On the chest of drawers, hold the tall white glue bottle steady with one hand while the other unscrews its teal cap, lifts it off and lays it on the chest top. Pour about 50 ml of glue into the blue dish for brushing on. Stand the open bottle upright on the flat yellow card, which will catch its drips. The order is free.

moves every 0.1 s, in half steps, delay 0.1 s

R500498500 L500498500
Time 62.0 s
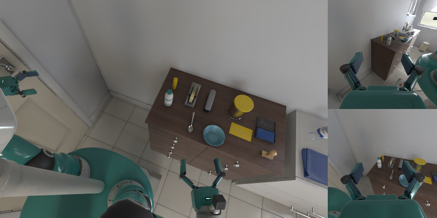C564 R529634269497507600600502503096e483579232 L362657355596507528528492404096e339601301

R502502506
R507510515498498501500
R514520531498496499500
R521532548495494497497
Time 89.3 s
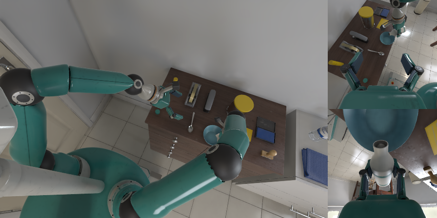C564 R582708297511596474592500540045e538613264 L520655327578562498498500400096e412591305

R500496500495500497500
R498496501497500497500
R498496499498500499500
R499496498496500499500
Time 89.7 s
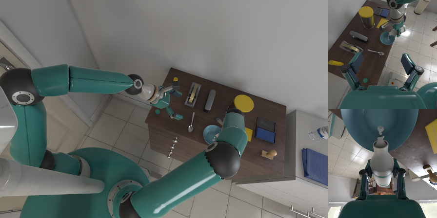C564 R582708297513595471592500540045e538614265 L520655327578562498498500400096e412591305

hold
R500496500498500499500
hold
R498496499498500499500
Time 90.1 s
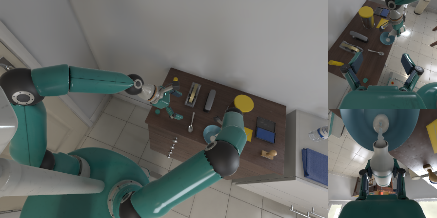C564 R582708297513594469592500540045e538614266 L520655327578562498498500400096e412591305

hold
hold
hold
hold
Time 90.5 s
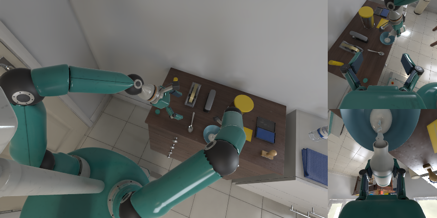C564 R582708297514594468592500540045e538615267 L520655327578562498498500400096e412591305

R500496500
hold
hold
R499496498498500499500
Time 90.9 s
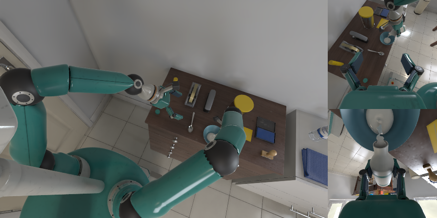C564 R582708298514594467592500540045e538615267 L520655327578562498498500400096e412591305

R499494498495500497500
R500494500495500497500
R498496501496500499500
R498496501496500499500
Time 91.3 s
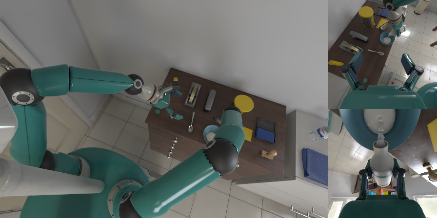C564 R582707297515592465592500540045e538615268 L520655327578562498498500400096e412591305

R500496500497500497500
hold
R499496498498500499500
hold
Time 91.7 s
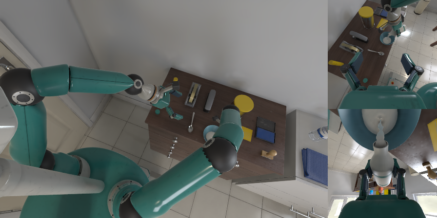C564 R582707298516591463592500540045e538616269 L520655327578562498498500400096e412591305

R498496501498500499500
hold
R499496498
R499496498498500501500
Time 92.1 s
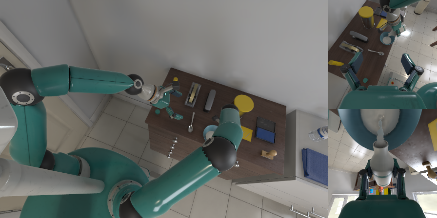C564 R582707298517591461592500540045e538616269 L520655327578562498498500400096e412591305

R499496498
hold
hold
hold
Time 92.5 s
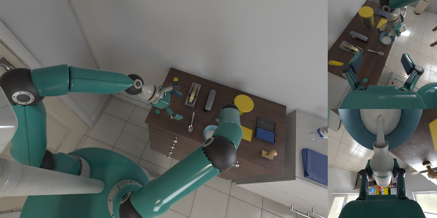C564 R582707298517590460592500540045e538616270 L520655327578562498498500400096e412591305

hold
hold
hold
R500496500498500499500
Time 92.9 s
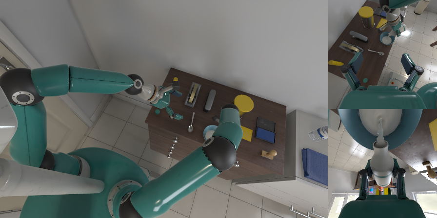C564 R582707298517590460592500540045e538616270 L520655327578562498498500400096e412591305

R500494500495500497500
R500494500495500497500
R499496498497500497500
R498496499498500499500
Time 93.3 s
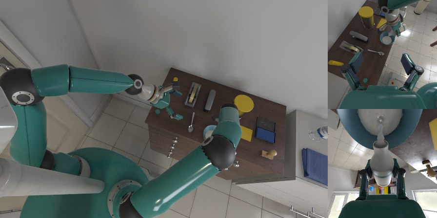C564 R582707298518589458592500540045e538617271 L520655327578562498498500400096e412591305

R498496501498500499500
R500496500498500499500
hold
hold
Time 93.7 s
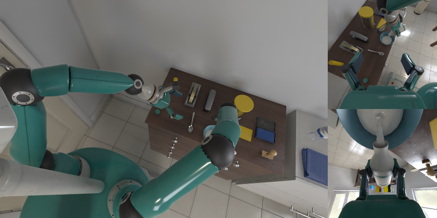C564 R582707298519588456592500540045e537617271 L520655327578562498498500400096e412591305

hold
R499502498512500505500
R499506498524500511500
R501506496531500513500 L499496498502500499500
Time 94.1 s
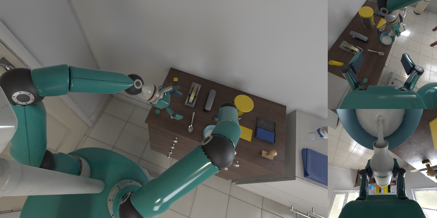C564 R582707298518589459592500540045e538617270 L520655327578562498498500400096e412591305

R501504496531500513500
R499500498531500513500
R499498498532500515500 L499498498
R499498498532500515500
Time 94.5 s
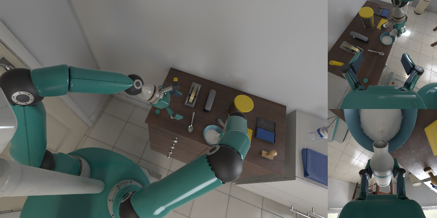C564 R582709297508598481592500540045e539612261 L520655327579562498498500400096e412591304

R499496498531500513500
R500496500531500513500
R500496500531500513500
R499496498531500513500
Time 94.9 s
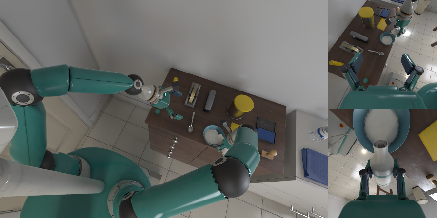C564 R582709297498600505592500540045e540610253 L520655327579562498498500400096e412591304

R499496498531500513500
R501498498531500513500
R501500498529500512500
R501500498519500509500
